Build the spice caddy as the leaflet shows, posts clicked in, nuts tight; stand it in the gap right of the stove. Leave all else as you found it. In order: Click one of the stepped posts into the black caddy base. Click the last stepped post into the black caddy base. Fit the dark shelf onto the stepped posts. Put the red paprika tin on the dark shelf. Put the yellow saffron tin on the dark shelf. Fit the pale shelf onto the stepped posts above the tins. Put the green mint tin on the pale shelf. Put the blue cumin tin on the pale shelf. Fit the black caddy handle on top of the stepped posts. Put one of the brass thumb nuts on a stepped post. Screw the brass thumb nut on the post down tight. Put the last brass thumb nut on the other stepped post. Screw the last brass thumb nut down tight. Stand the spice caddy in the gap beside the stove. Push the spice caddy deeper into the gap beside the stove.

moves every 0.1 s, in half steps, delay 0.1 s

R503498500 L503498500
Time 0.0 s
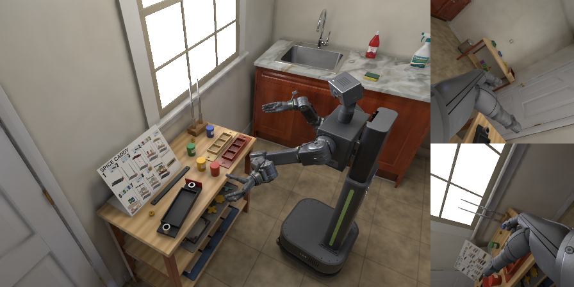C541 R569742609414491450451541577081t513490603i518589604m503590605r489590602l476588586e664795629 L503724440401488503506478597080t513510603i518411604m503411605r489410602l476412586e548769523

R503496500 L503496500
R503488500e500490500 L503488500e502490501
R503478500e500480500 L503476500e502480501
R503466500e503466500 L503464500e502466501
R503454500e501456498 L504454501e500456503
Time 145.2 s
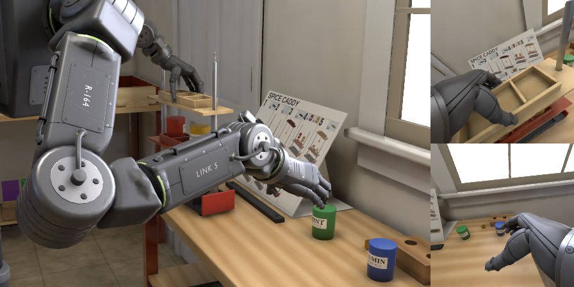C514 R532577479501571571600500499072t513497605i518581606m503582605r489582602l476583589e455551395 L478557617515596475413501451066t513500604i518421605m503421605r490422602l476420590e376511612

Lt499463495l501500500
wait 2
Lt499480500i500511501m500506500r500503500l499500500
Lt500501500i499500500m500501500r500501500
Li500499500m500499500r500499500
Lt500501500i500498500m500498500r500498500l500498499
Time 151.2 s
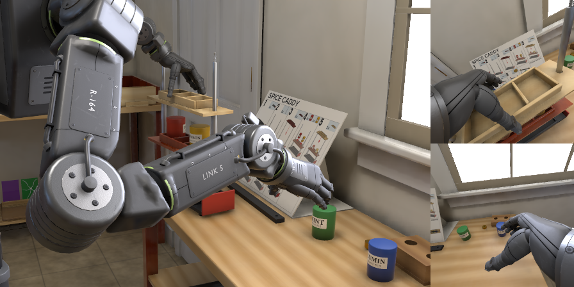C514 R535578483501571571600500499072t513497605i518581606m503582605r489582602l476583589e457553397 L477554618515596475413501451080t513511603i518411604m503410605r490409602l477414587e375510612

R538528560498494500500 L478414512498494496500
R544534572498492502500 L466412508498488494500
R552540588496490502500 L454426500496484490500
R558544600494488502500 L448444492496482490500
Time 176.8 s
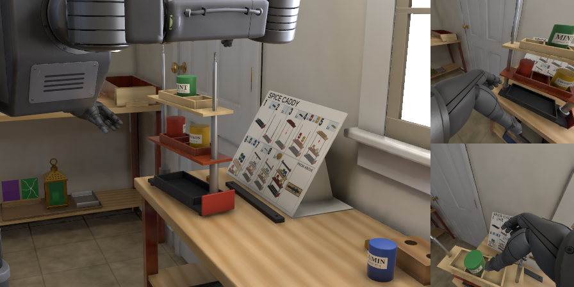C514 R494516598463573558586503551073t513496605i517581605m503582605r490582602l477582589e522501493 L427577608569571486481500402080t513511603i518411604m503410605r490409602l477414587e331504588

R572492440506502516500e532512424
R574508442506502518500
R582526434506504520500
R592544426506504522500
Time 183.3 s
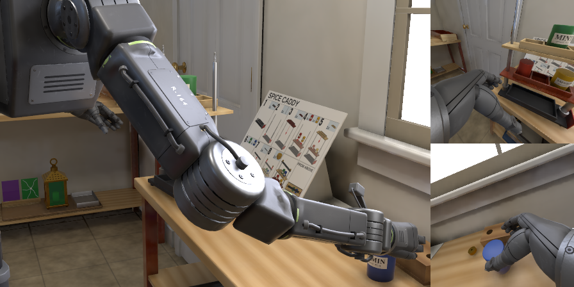C514 R581605494500550587600500499073t513496605i517581605m503582605r490582602l477582589e498556421 L428577607569571486481500402080t513511603i518411604m503410605r490409602l477414587e331504588

R498544526
R498536522500500500500
R498528516
R498522512
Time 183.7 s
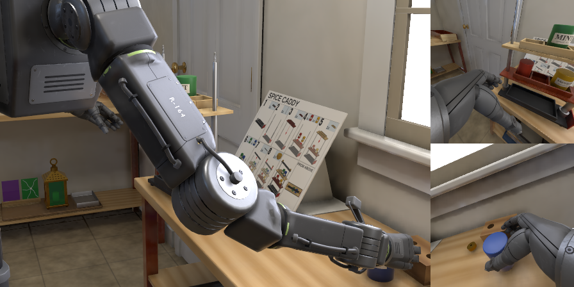C514 R581613498500550587600500500073t513496605i517581605m503582605r490582602l477582589e497562430 L428577608569571486481500402080t513511603i518411604m503410605r490409602l477414587e331504588

R498514508
hold
hold
hold
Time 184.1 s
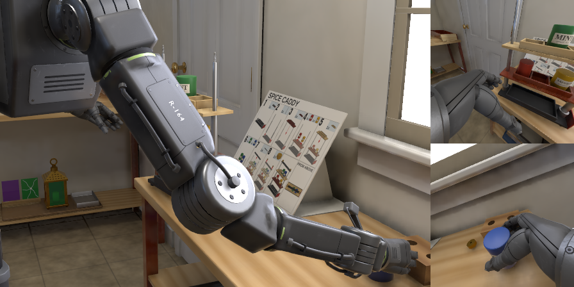C514 R581616500500550587600500500073t513496605i517581605m503582605r490582602l477582589e496563434 L428577607569571486481500402080t513511603i518411604m503410605r490409602l477414587e331504588

hold
hold
hold
R500500496
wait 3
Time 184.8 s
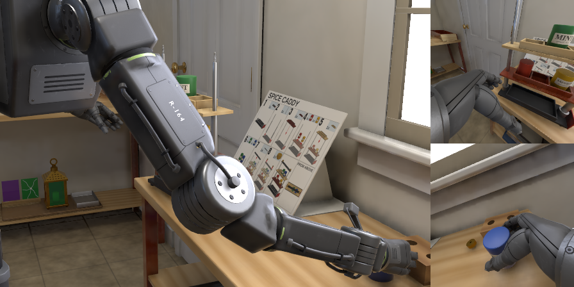C514 R581616500500550587600500500073t513496605i517581605m503582605r490582602l477582589e496563434 L428577607569571486481500402080t513511603i518411604m503410605r490409602l477414587e331504588

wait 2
Rt500501500i500498500m500499500r500498500l500499501
Rt500507500i500493500m500493500r500492500l500494502
Rt500512500i500488500m500488500r500488500l500490503
Rt500511500i500489500m500488500r500489500l500491502
Rt500504500i500495500m500495500r500495500l500494501
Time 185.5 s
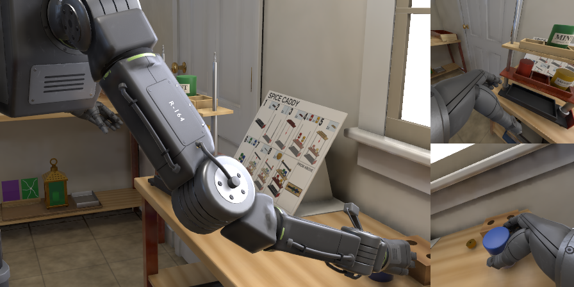C514 R581616500500550587600500500052t513506605i517571605m503571605r490571602l477572592e496563434 L428577607569571486481500402080t513511603i518411604m503410605r490409602l477414587e331504588

Rt500499500i501500500r500497500l500497500
Rt501517498i500492499m500496499r500496500l500496500
Rt502538491i500481497m500490498
Rt505553478i499471493m500484496r500492499
Rt504548481i499472494m501485497
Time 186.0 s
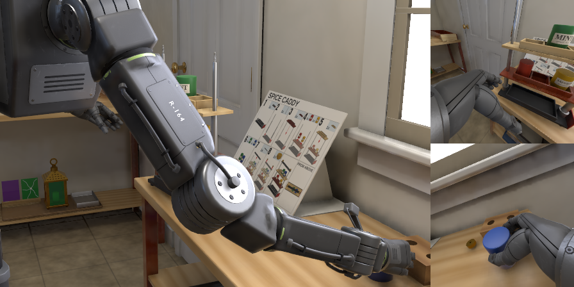C514 R581616500500550587600500500047t514510605i518569605m503570605r490568602l477567592e496563434 L428577607569571486481500402080t513511603i518411604m503410605r490409602l477414587e331504588

Rt503543484i499473494m501483496r500493499l500497500
Rt502535490i500478496m501487498r501495499
Rt500526494i500482498m501490499r501496500
Rt499518497i500487499m500492499r500497500
Rt498512498i500490499m500494499r500498500
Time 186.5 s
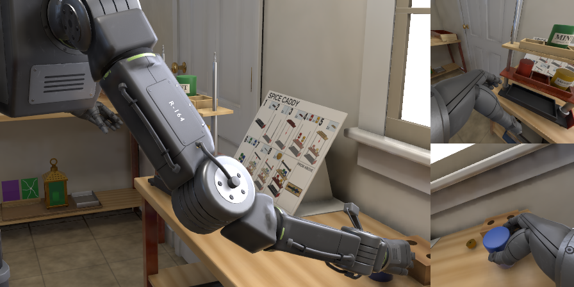C514 R581616500500550587600500500048t514510605i518570605m503570605r490567602l477564592e496563434 L428577607569571486481500402080t513511603i518411604m503410605r490409602l477414587e331504588

Rt498509499i499493499m500495499
Rt499508500i499494500m500496500r500499500
hold
Rt500515499i500493500m500495500r500498500
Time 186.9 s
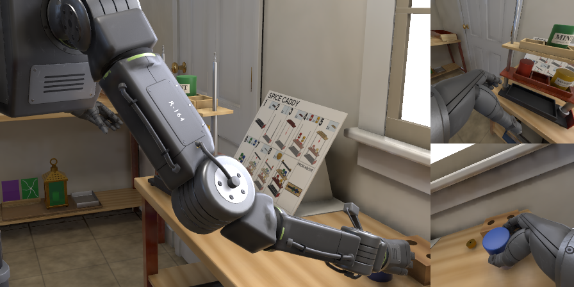C514 R581616500500550587600500500049t512507604i517569605m503569605r490567602l477564592e496563434 L428577608569571486481500402080t513511603i518411604m503410605r490409602l477414587e331504588

Rt501525496i500488498m501493498r500497500
Rt503536491i500481496m501489497r501496499
Rt503538490r501495499
Rt502533492i499483497m500490498
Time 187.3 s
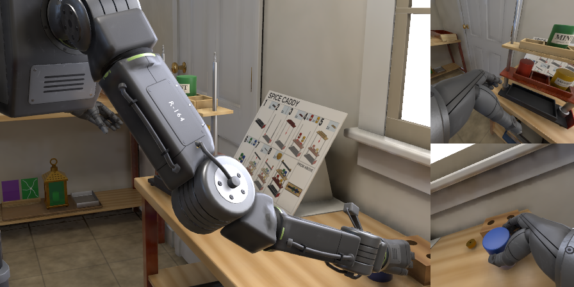C514 R581616500500550587600500500048t513508605i518568605m504569605r490566602l477564592e496563434 L428577607569571486481500402080t513511603i518411604m503410605r490409602l477414587e331504588

Rt501527495i499486498m500492499r500497500
R498498500t500521497i499489499m500494499e504496494
R498480498t500513498i500493499m500495499r500498500
R498456498t499510499i500494499m500496499r500499500
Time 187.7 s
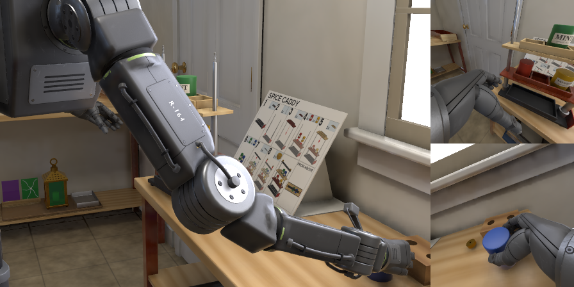C514 R581616500500550587600500500048t513508605i518568605m503569605r490567602l477564592e497563434 L428577608569571486481500402080t513511603i518411604m503410605r490409602l477414587e331504588

R494434504500494500500t499508500i500495500m500497500
R486424514502484500500t500510500m500496500
R476428526502478500500t501517498i499492499m500495499r500498500
R468436538500474500500t502527495i499487498m501492498r500497499
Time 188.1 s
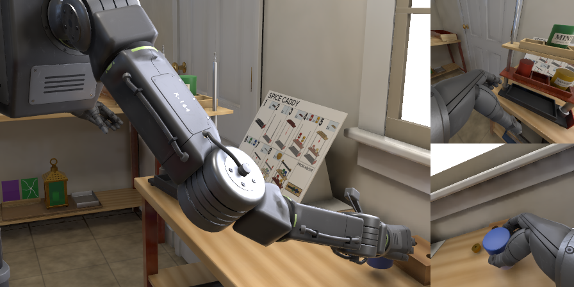C514 R580607501498550586600500503050t512507605i518569606m503569606r490567602l477564592e500558426 L428577607569571486481500402080t513511603i518411604m503410605r490409602l477414587e331505588

R460438558500472500500t503536491i499481497m501489498r501495499
R450436578500470500500t503533493i500483497m501490498
R444434596500468500500t502528494i500485497m500491498r501496500e548450506
R441432606500468500500t501523496i500487498m500492498r500497500e556448520
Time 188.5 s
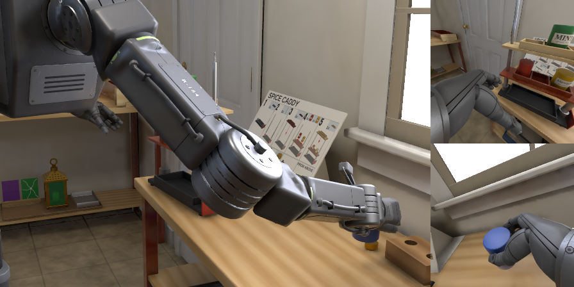C514 R574597510485550585598500518048t513509604i517568605m503569605r490566602l477564592e505550422 L428577607569571486481500402080t513511603i518411604m503410605r490409602l477414587e331505588

R443432612500470500500t500517498i500490499m500494499r500498500e558448532
R445430614500470500500t500512499i500493500m500496500e556452544
R449428614502472500500t500510500i500495500r500499500e552456552
R451428614502472500500t500509500
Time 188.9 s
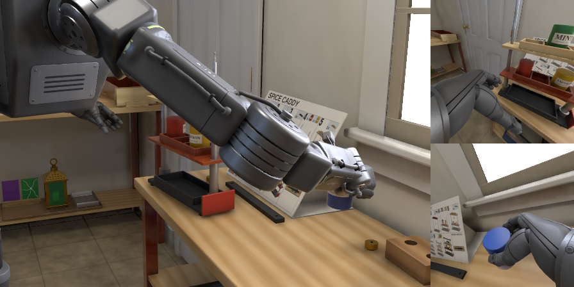C514 R564586528470550581594500535049t513508605i518569605m503569605r490566602l477564592e514542426 L428577607569571486481500402080t513511603i518411604m503410605r490409602l477414587e331504588

R451428614500472500500t500513499i499493499
R451426616500470500500t501521497i499489499m501494499r500498499
R451424616500470500500t502533493i499483498m501490498r500496499
R449424614500470500500t503536491i500481497m501489498
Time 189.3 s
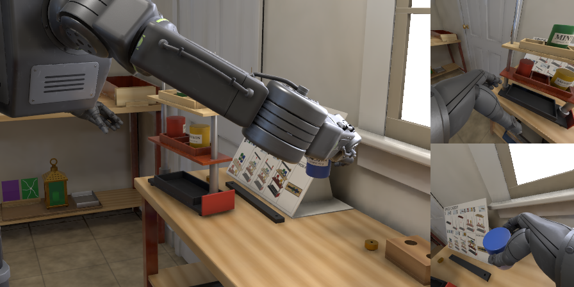C514 R555575547457550575587500549049t513508605i517568605m503569606r490566602l477564592e522536437 L428577607569571486481500402080t513511603i518411604m503410605r490409602l477414587e331504588

R447424612500470500500t502532493i500483497m500490498
R445424610500470500500t501527495i500485498m500491498
R443422610500468500500t501522496i500488498m500493498r501497500e509480606
R441424608500466500500t500516498i500491499m500494499r501498500e503476612
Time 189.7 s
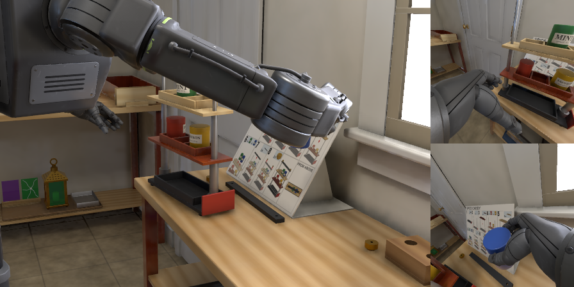C514 R545561568443550565576500566048t513508605i517568606m503569606r489566602l477564592e525534457 L428577608569571486481500402080t513511603i518411604m503410605r490409602l477414587e331504588

R435424606502464500500t500512499i500493499m500496499r500499500e497472616
R430426602502464500500t500510499i500495499r500499500
R422428598502462498500
R414432592500462498500t500515498i500492499m500495499
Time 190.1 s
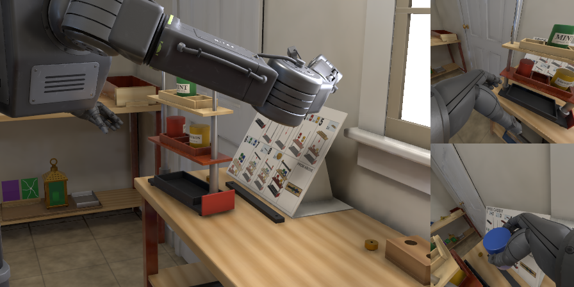C514 R536551584432550554563500578049t513507605i517569605m503569605r490566602l477564592e525530471 L428577608569571486481500402080t513511603i518411604m503410605r490409602l477414587e331504588

R402438584500460500500t501522497i499489499m500493499r500498500
R394442575500458500500t501525496i499487499m501492499r500497500
R382454563500460500500t501523497
R372466549502462500500t501522497i500488499
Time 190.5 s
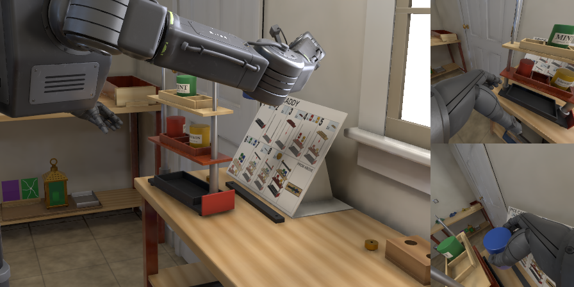C514 R520540598422550537543500590048t513508604i517568605m503569605r489566602l477564592e520525490 L427577608569571486481500402080t513511603i518411604m503410605r490409602l477414587e331504588

R366482529502470500500t500520498i500489499m500493499e472494544
R368496511502478500500t500519498i500490499m500494499
R386510497500486500500t500518498i500491499
R410518488
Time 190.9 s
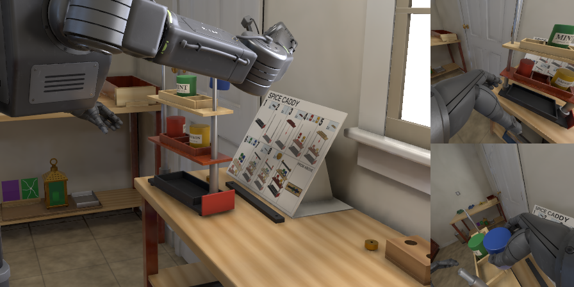C514 R496537605416550521524500597048t513508605i517568605m503569606r489566602l477564592e514524499 L427577608569571486481500402080t513511603i518411604m503410605r490409602l477414587e331504588

R442516488
hold
hold
hold
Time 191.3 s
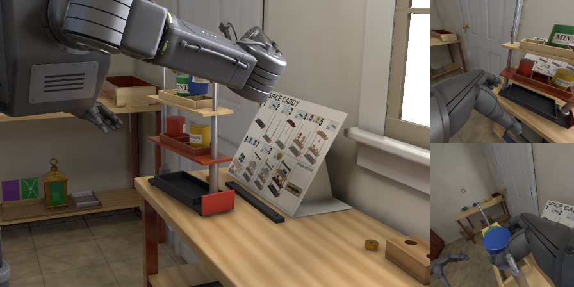C514 R487539604416550519522500598048t513508605i517568605m503569606r489566602l477564592e514526498 L427577608569571486481500402080t513511603i518411604m503410605r490409602l477414587e331504588

hold
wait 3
R502498494
hold
hold
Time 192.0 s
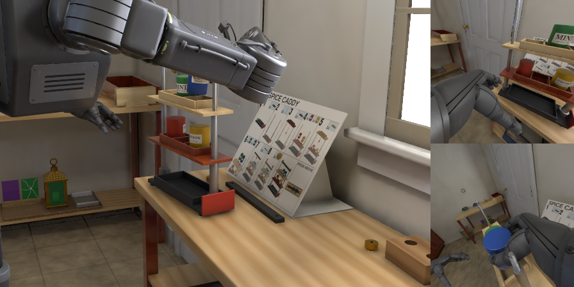C514 R487539603415550519522500598048t513508605i517568605m503569606r489566602l477564592e514527498 L427577608569571486481500402080t513511603i518411604m503410605r490409602l477414587e331504588

hold
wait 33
R498506500500498486500
R498516502500498476500
R498528502500500476500
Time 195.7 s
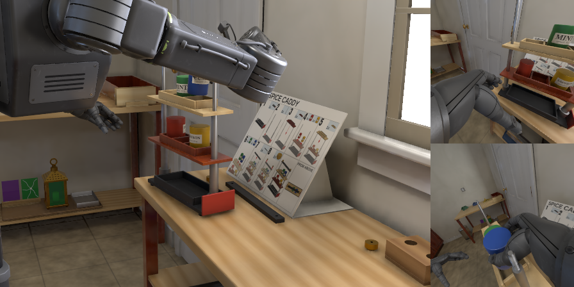C514 R487540603417553519522499598048t513508605i517568605m503569606r489566602l477564592e514526498 L428577608569571486481500402080t513511603i518411604m503410605r490409602l477414587e331504588

R498538500
R500538498
R500532496500500498500
R500518496
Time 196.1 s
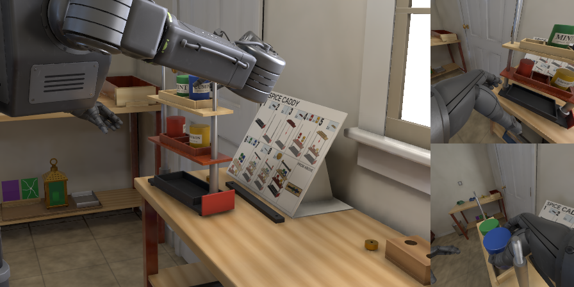C514 R487546604422560519522498598048t513508605i517568605m503569606r489566602l477564592e514527498 L427577608569571486481500402080t513511603i518411604m503410605r490409602l477414587e331504588

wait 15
Rm500494498r501497499
hold
hold
Rt500520498i500490499r501498500
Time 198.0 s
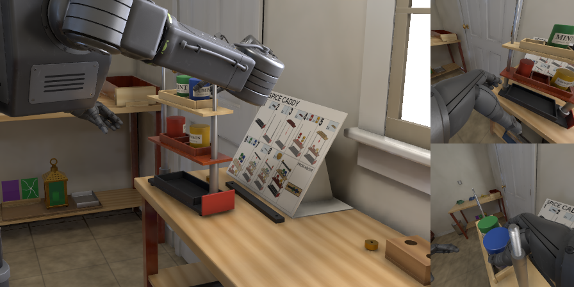C514 R487548604422560519522498598048t513508605i517568605m503569605r490566602l477564592e513528498 L427577608569571486481500402080t513511603i518411604m503410605r490409602l477414587e331504588

Rt500519498m500494499
Rt500509500i500496500m500497500r500499500
Rt500499500i500501500m500501500r499500500
Rt500499500r500501500l500501500
Rt500499500i500502500m500502500r500502500l500502500
Rt500498500i500502500m500502500r500503500l500503500
Rt500496500i500504500m500504500r500504500l500505500
Rt500492500i500509500m500509500r500512500l500514498
Rt499492500i500510500m500510500r500513500l499514497
Rt499495500l500510497
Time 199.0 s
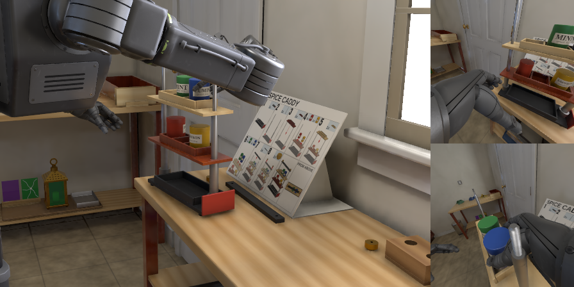C514 R487548604422560519522498598065t513500605i518577606m503577605r490575602l477576591e513528498 L427577608569571486481500402080t513511603i518411604m503410605r490409602l477414587e331504588

hold
Rl500502499
hold
hold
hold
